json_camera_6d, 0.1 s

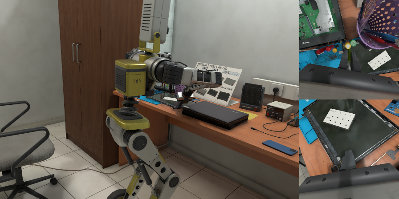R 218 34 1814, -23 55 80, 95 -4 30, 0. L 149 -148 2083, 4 95 32, 31 30 -90, 10. Base. Camera 1320, 4 -96 -29
{"right": {"position": [0.218, 0.034, 1.814], "rotation": [-0.195, -0.834, 0.517, 0.953, -0.037, 0.300], "gripper": 0.000}, "left": {"position": [0.149, -0.148, 2.083], "rotation": [0.949, -0.136, 0.286, 0.314, 0.297, -0.902], "gripper": 0.010}, "base": [0.000, 0.000, 0.000]}

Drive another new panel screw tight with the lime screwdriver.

{"right": {"position": [0.218, 0.036, 1.815], "rotation": [-0.195, -0.830, 0.522, 0.954, -0.035, 0.299], "gripper": 0.000}, "left": {"position": [0.149, -0.146, 2.084], "rotation": [0.994, 0.004, -0.106, -0.101, 0.332, -0.938], "gripper": 0.000}, "base": [0.000, 0.000, 0.000]}
